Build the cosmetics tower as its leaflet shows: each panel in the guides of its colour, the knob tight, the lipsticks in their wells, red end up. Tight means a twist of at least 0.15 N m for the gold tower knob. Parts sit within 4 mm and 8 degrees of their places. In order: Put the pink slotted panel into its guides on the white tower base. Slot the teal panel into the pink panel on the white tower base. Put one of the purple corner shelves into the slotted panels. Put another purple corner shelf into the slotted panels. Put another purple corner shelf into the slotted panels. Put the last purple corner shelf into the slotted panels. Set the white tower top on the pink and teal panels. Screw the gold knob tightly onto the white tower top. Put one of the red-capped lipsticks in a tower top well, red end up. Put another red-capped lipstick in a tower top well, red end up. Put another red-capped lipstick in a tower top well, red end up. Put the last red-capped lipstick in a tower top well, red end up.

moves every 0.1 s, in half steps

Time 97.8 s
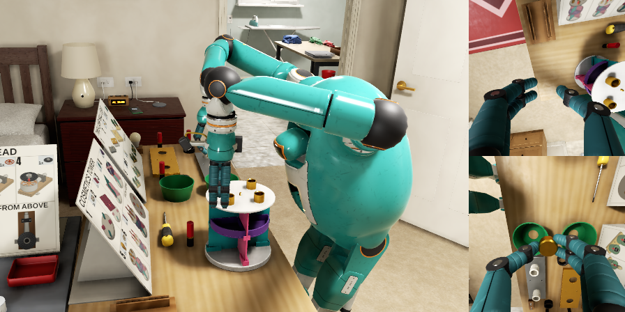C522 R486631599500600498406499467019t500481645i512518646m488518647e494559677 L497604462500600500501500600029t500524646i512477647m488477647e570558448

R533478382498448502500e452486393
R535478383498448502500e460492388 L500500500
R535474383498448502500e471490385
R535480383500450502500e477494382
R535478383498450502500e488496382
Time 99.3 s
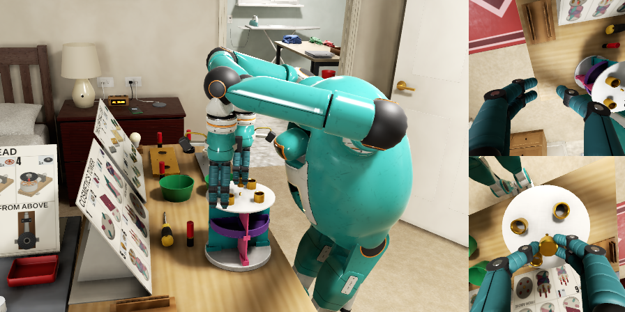C522 R510621524500600496494496400019t500481645i512518646m488518647e493559599 L497605462500600501501499600029t500524646i512477647m488477647e569558448

R500506500
hold
hold
R500504500
R500508500i500478490
R500512500502500500500
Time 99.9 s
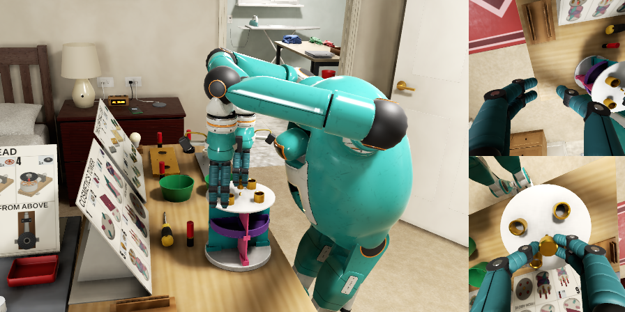C522 R510623524500600496493496400019t500481645i512518646m488518647e493559599 L497604462500600501501499600029t500524646i512477647m488477647e570558448

R500514500502500498500
R500512498
R500510500
R500510500
R500510500
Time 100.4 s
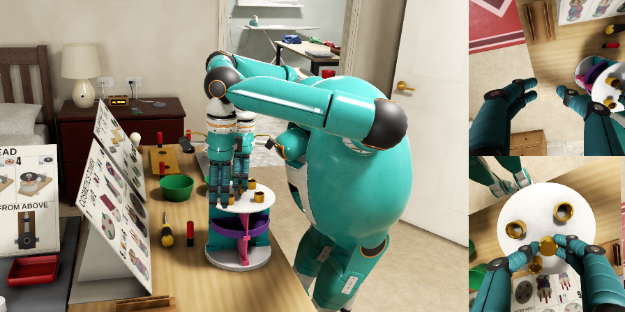C522 R510626524500600497493497400019t500481645i512518646m488518647e492561598 L497604462500600501500499600029t500524646i512477647m488477647e570558448

R500508500
hold
R500504500
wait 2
R500502500502528500500
R500502500502560500500
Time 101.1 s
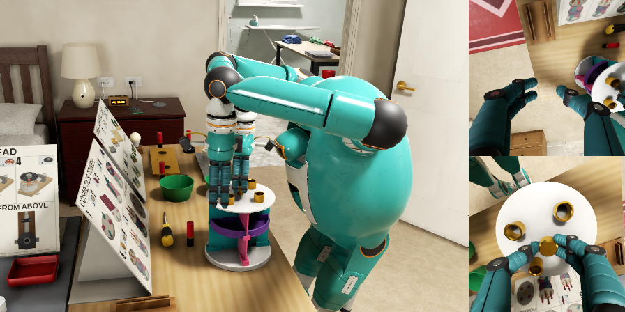C522 R510627523500600497491497400019t500481645i512518646m488518647e493562598 L497604462500600501500499600029t500524646i512477647m488477647e569558448

R502502498500586500500
R502502498500604500500e512476494
R502502498500612498500
R500502498500614498500
R501502496502614498500e515480489
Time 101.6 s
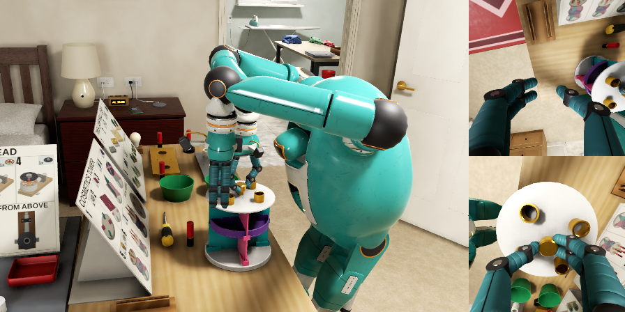C522 R510627523498600499411498454019t500481645i512518646m488518647e495556597 L497604462500600501501499600029t500524646i512477647m488477647e570558448

R501502496502612498500
R500502498500612498500
R500502498500614500500e516476491
R500502498502614498500
R501502496500614498500
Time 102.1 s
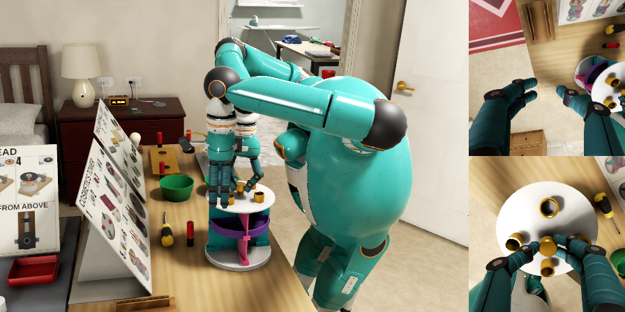C522 R510627523499600502417498556019t500481645i512518646m488518647e500550594 L497604462500600501500499600029t500524646i512477647m488477647e569558448

R500502498500612498500e518476494
R500502498500612498500
R500502498500612498500
R500502498500612498500
R500502498500612498500e524472493
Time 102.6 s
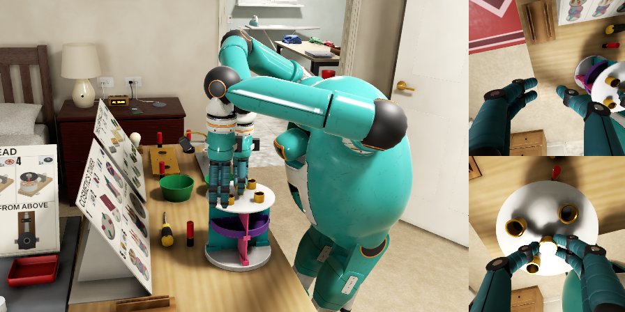C522 R509627523502600502508498600019t500481645i512518646m488518647e504544593 L497604462500600501500499600029t500524646i512477647m488477647e569558448

R500502498500612498500
R502502498502612500500
R502502500502614498500
R502502500500612498500
R504502501500612498500
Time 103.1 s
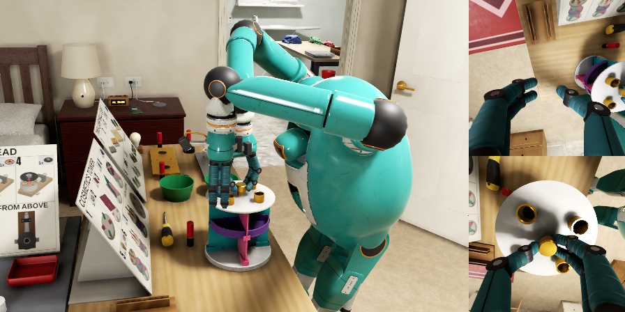C522 R509627523503600500586497550019t500481645i512518646m488518647e511537591 L497604462500600501500499600029t500524646i512477647m488477647e569558448

R504502501500612498500
R504502499502614498500e545474481
R506504499502614498500
R506504499500608498500
R504504499500592498500e522490493
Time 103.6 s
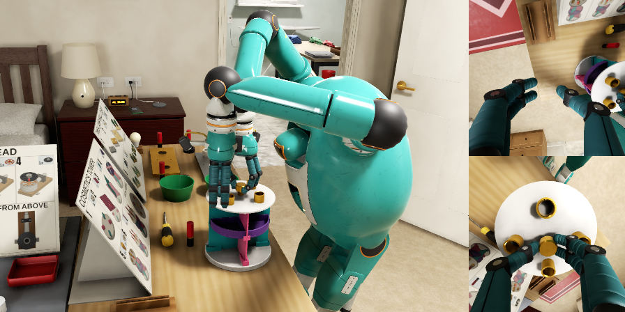C522 R509627524502600497581497441019t500481645i512518646m488518647e523530588 L497604462500600501501499600029t500524646i512477647m488477647e569558448

R504504499500572498500e498500502
R504502499500542498500
hold
hold
hold
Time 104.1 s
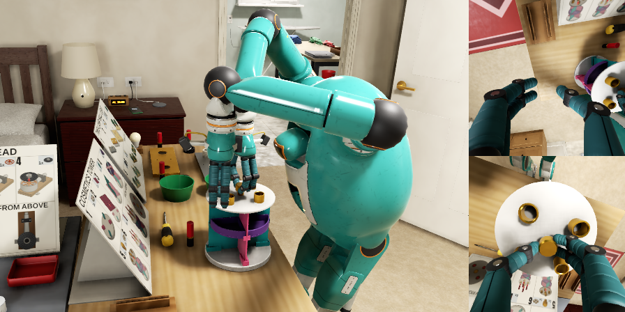C522 R509627524501600497555497417019t500481645i512518646m488518647e523529588 L497604462500600501501499600029t500524646i512477647m488477647e570558448

Rt500521491i500483493m500482493
Rt500507498i500494498m500494498
Rt500499500i500501500m500501500
Rt500498500i500502500m500502500
Rt500498500i500503500m500503500
Rt500497500i500504500m500504500
Rt500496500i500505500m500506500
Rt500496500
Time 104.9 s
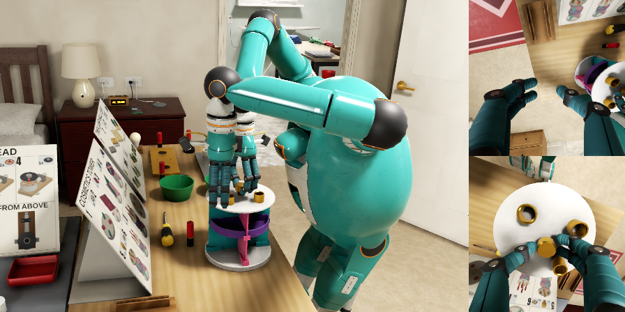C522 R509628523502600497556497417031t500475645i512523646m488524647e523529588 L497604462500600501500499600029t500524646i512477647m488477647e570558448

Rt500497500m500503500
Rt500499500i500502501
R500500500500496500500
R498498500502472500500t500501500
R498496500503442503500
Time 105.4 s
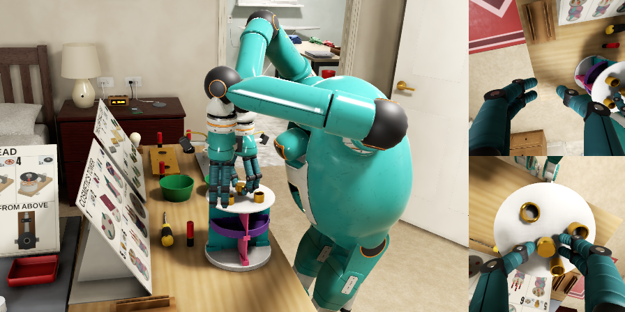C522 R509627523502600498568498426035t500473645i512526647m488526647e522530588 L497604462500600501500499600029t500524646i512477647m488477647e570558448

R498498500502416502500
R498500498500396502500
R497500497500388502500
R498500498500388502500
R500500498498386502500
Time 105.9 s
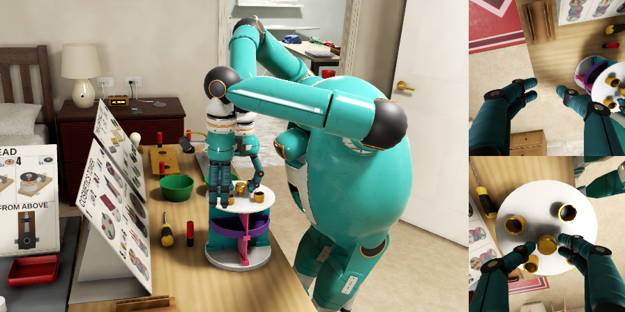C522 R509627523501600500599499517035t500474645i512526647m488526647e512536591 L497604462500600501500499600029t500524646i512477647m488477647e570558448

R500500498498386502500
R500500500500388502500
R500502500500388502500
R500502498498386500500
R502500498498386500500e478526505
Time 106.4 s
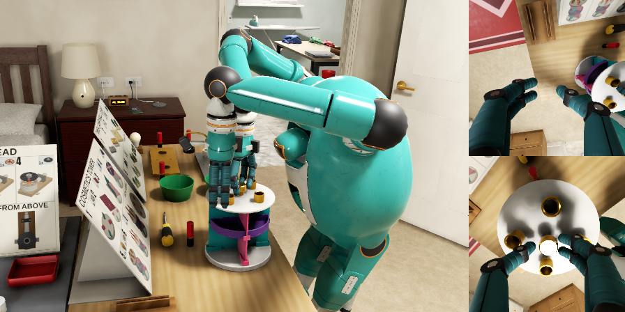C522 R509627522501600499532500595035t500474645i512526647m488526647e503544594 L497604462500600501500499600029t500524646i512477647m488477647e570558448

R502500500500388502500
R502500500500386502500
R502502500498386502500
R502500502498388500500
R502500502500388500500e487522503
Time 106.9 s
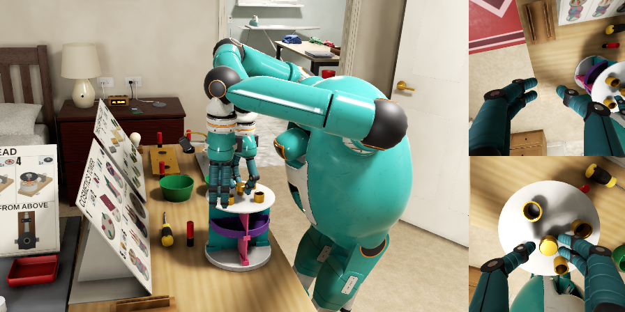C522 R510627523501600499433501574035t500474645i512526647m488526647e498552595 L497604462500600501500499600029t500524646i512477647m488477647e570558448

R502500502500388502500
R502502502498386502500
R500502502498386502500
R500500502500386502500
R500500502500386500500e494514501
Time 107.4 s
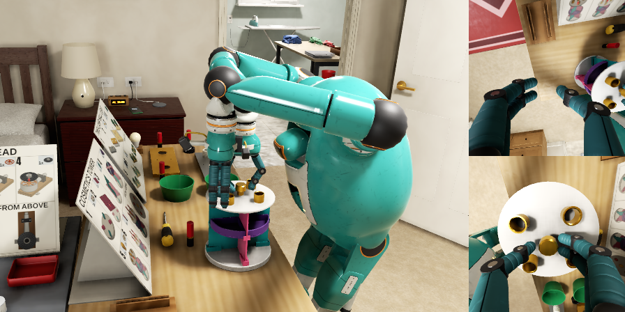C522 R510627523501600499403500476035t500474645i512526647m488526647e495558596 L497604462500600501501499600029t500524646i512477647m488477647e570558448

R500500502500386500500
R500500502500390502500
R500500502498406500500
R498502502500428500500t500504500i500495500m500495500
R498502502500458500500t500511500i500488500m500488500
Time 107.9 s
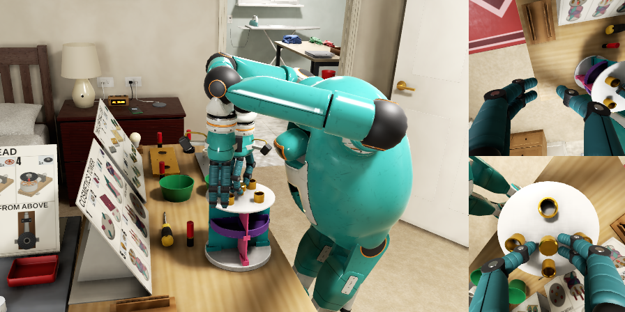C522 R510627524501600500454500411031t500476645i512524647m488524647e493562597 L497604462500600501500499600029t500524646i512477647m488477647e569558448

Rt500507498i500494498m500494498
Rt500502500i500497499m500497499
Rt500508497i500492497m500493497
Rt500519493i500484495m500484495
Rt500529486i500476491m500476491
hold
R502498498500504500500
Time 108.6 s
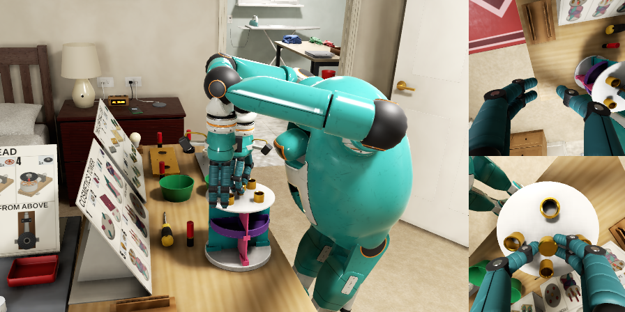C522 R510627524501600499456500410020t500481645i512518646m488518646e492563597 L497604462500600501500499600029t500524646i512477647m488477647e569558448

R502500498500528500500
R502500498500558500500
R502500500500586500500
R502500498502606498500e509478498
R502500498502614498500
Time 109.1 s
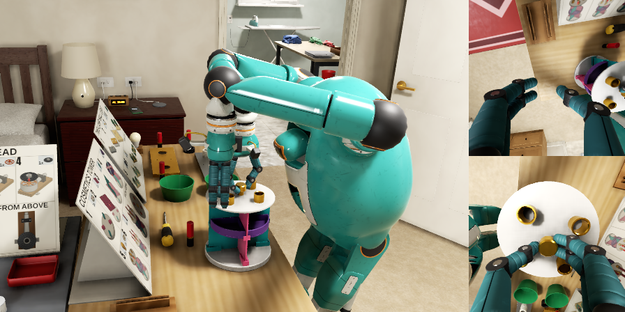C522 R510628523501600500408501462020t500481645i512518646m488518646e494560597 L497605462500600501501499600029t500524646i512477647m488477647e569558448

R503500497500616498500
R501500496500616498500
R501500496500616498500
R501500496502616498500e515474495
R501500496502616498500
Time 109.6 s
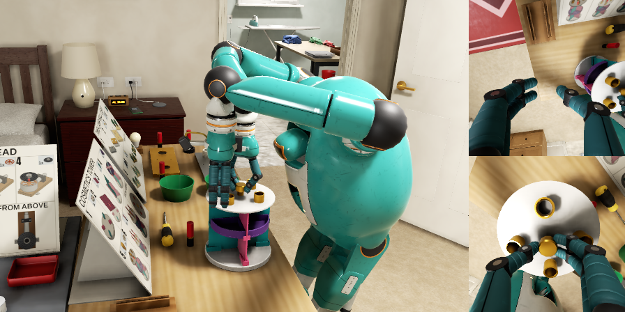C522 R510628523501600500424501565020t500481645i512518646m488518646e497554596 L497604462500600501501499600029t500524646i512477647m488477647e569558448

R501500496500616498500
R498500498500616498500
R498500498500616500500e520470494
R498500498500616500500
R498500500500616498500
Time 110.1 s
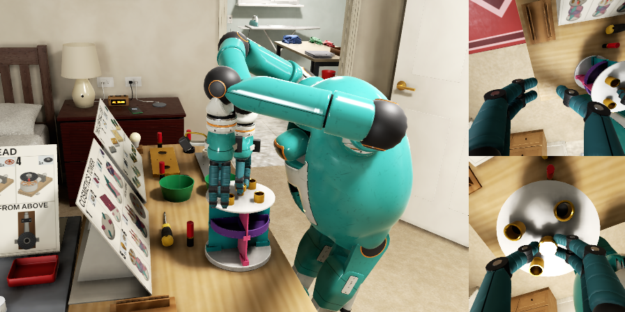C522 R509628523501600500522500598020t500481645i512518646m488518646e502546594 L497604462500600501500499600029t500524646i512477647m488477647e569558448

R498500500500616498500
R500500500500614498500e529468490
R500500500500614500500
R500502500500616500500
R500502500500616498500
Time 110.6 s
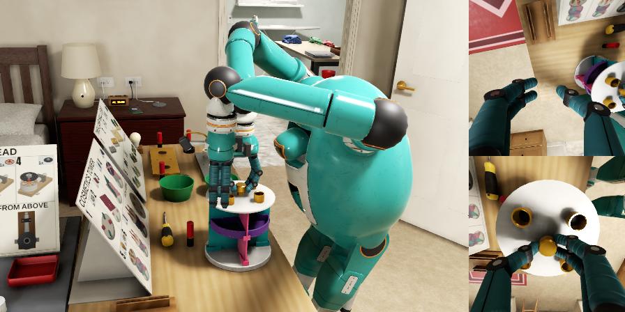C522 R509628523501600499597500526020t500481645i512518646m488518646e509538592 L497604462500600501501499600029t500524646i512477647m488477647e570558448

R502500500502616498500
R504502501502616498500
R504502501500616498500
R504502501500614498500
R504502501502614498500
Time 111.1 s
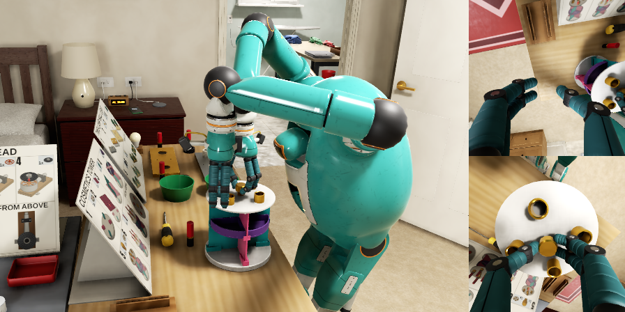C522 R509628523501600499567499426020t500481645i512518646m488518646e519532589 L497604462500600501501499600029t500524646i512477647m488477647e569558448

R506502501502612498500
R506502499500596498500
R506502499500574498500
R504502501500542498500
hold
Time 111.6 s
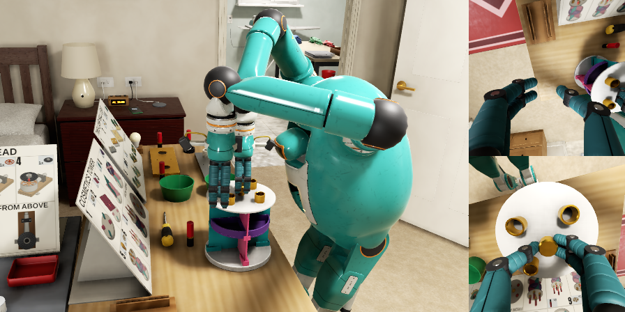C522 R509628524501600499506499400020t500481645i512518646m488518646e527529585 L497604462500600501500499600029t500524646i512477647m488477647e570558448

hold
Rt500521491i500483494m500483494
Rt500507497i500494498m500494498
Rt500499500i500501500m500501500
Rt500498500i500502500m500502500
Rt500497500i500503500m500503500
Rt500497500i500504500m500504500
Rt500495500i500505500m500505500
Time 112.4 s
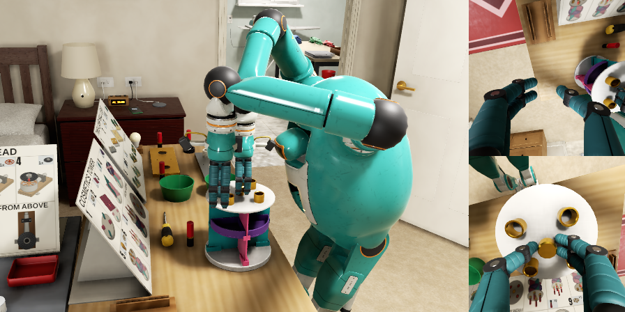C522 R510628524501600499507499400027t500477645i512521647m488522647e527529585 L497604462500600501500499600029t500524646i512477647m488477647e570558448

hold
Rt500498500
hold
R500500500500496500500
R498498500500472502500
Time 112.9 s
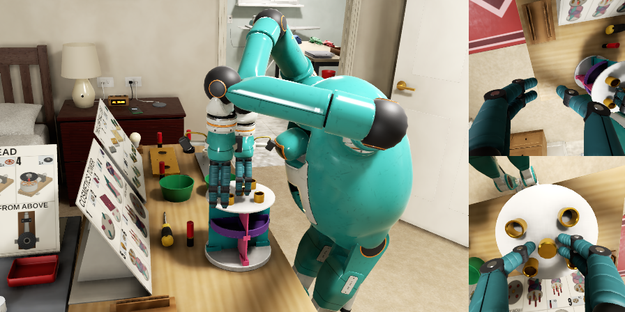C522 R510628524501600499508499400035t500473645i512525647m488526647e527529585 L497604462500600501500499600029t500524646i512477647m488477647e570558448

R498496500500442502500
R498498500500416500500
R496500499498398500500
R496500499498388502500
R498498500498386502500
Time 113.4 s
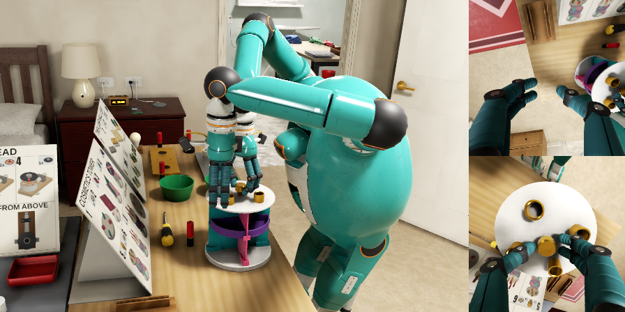C522 R509627523501600499578499437035t500473645i512525647m488526647e518532589 L497604462500600501500499600029t500524646i512477647m488477647e570558448

R500500498500386502500e469520511
R498500498500386502500
R498500498498386502500
R498498498498388502500
R500502500500388502500
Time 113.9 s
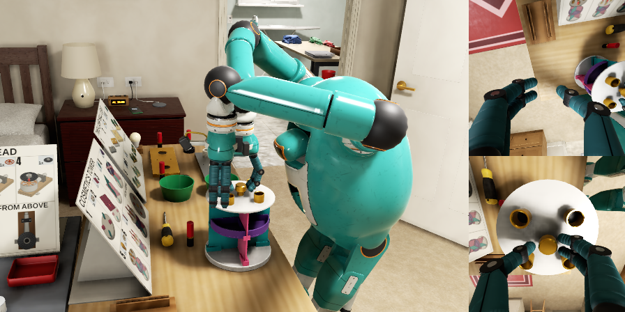C522 R509627523501600499592500538035t500473645i512525647m488526647e508539593 L497604462500600501500499600029t500524646i512477647m488477647e570558448

R502502498500386502500
R502500498500388500500e476528505
R502500498500388500500
R500500500498386502500
R502502500498386502500
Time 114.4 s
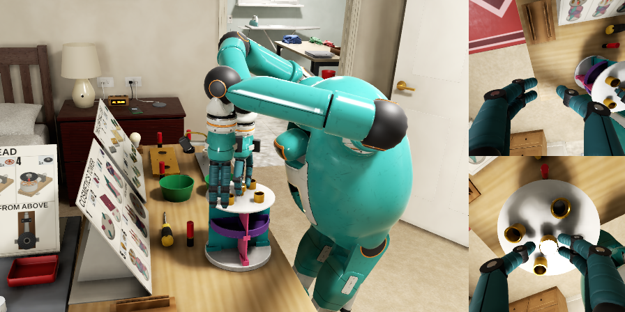C522 R509627522501600499511501599035t500473645i512525647m488526647e501547594 L497604462500600501500499600029t500524646i512477647m488477647e569558448

R502502500500386500500e485524505
R502502500500386500500
R502500500498386502500
R502500502498388502500
R502500502500388500500
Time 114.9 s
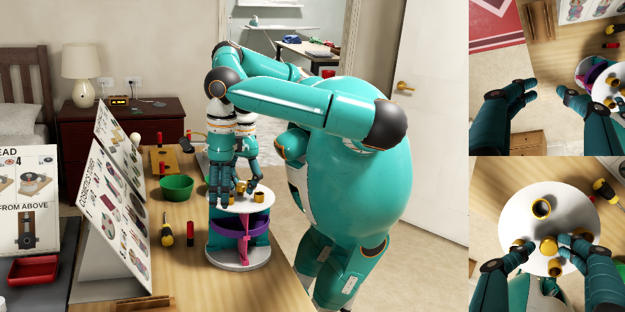C522 R510627523501600499418501557035t500473645i512525647m488526647e497554596 L497604462500600501500499600029t500524646i512477647m488477647e569558448

R502500502500388500500e491518502
R502500502498386502500
R499500504498390502500
R500502502500406500500
R498502502500428500500t500503501i500496500m500495500
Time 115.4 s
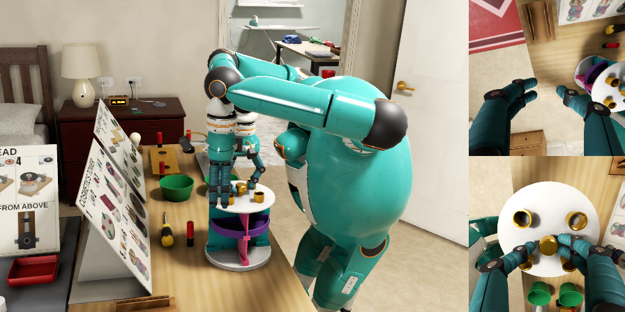C522 R510627523501600499408501461035t500473645i512525647m488526647e494560597 L497604462500600501500499600029t500524646i512477647m488477647e570558448

R500500500500458500500t500511501i500489500m500488500
Rt500506500i500495500m500495500
Rt500508497i500493498m500493498
R502500500500500500500t500516492i500487494m500487494
Rt500526487i500479491m500479491
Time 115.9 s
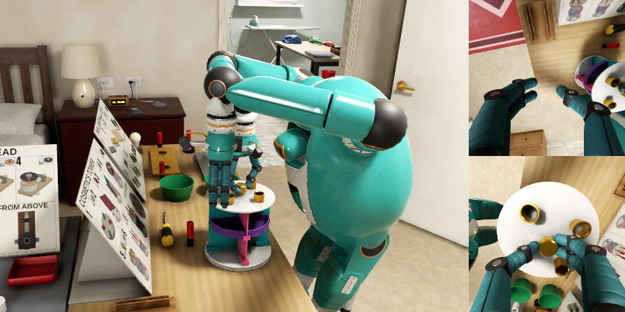C522 R510628523501600499417501444021t500480645i512519646m488519646e493561597 L497604462500600501501499600029t500524646i512477647m488477647e569558448

R500500500500506500500t500526487i500478491m500478491
R500500500500530500500t500526487i500478491m500478491
R500500498500558500500
R502500498500586498500e509478496
R502500498500606498500
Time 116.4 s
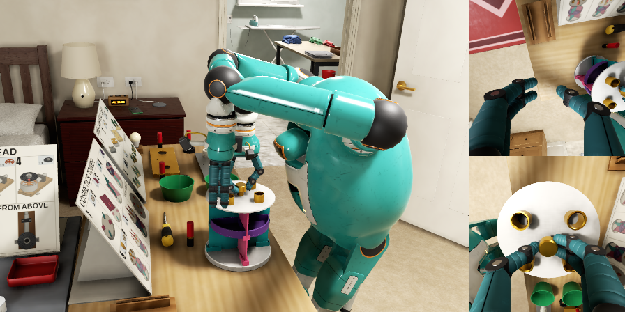C522 R510628523501600499402501482019t500481644i512518646m488518646e494559596 L497604462500600501500499600029t500524646i512477647m488477647e569558448

R500500498502612498500
R500500498502614498500
R501500496500616498500
R501500496500616500500
R500500498500616498500e518470494
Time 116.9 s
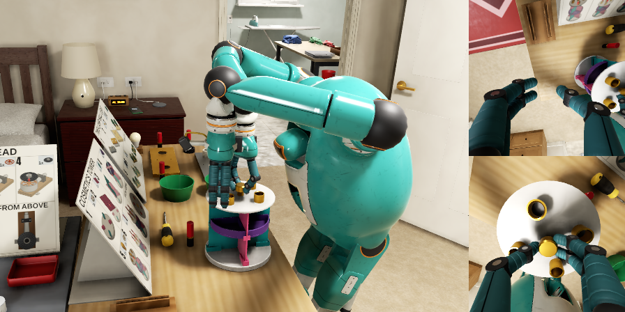C522 R510628523501600499437501578019t500481644i512518646m488518646e497553595 L497604462500600501501499600029t500524646i512477647m488477647e569558448

R498500498500616498500
R498500498500614498500
R500500498500614498500
R500500498500614498500
R500500500502616498500
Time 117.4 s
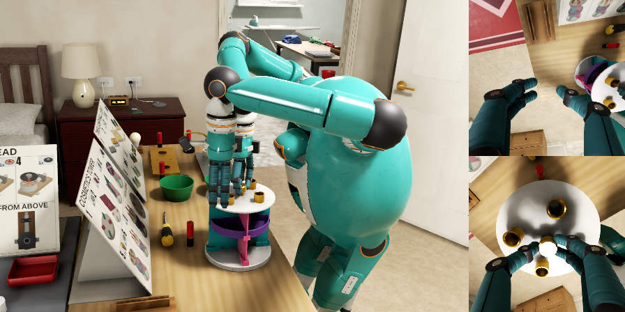C522 R509628523501600499540500592019t500481644i512518646m488518646e503545594 L497604462500600501500499600029t500524646i512477647m488477647e569558448

R500500500502616498500e528468492
R500500500500616500500
R500500500500616500500
R502500500500616498500
R502500500502614498500
